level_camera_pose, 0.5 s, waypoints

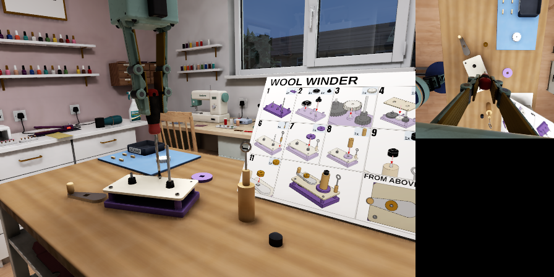R -125 49 599, 0 100 0, 73 0 68, 31. Base. Camera 270, -1 22 98, 100 4 0
R469512400500600500573500568031 B500500500

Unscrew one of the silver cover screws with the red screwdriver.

R468513399500600500501500600000
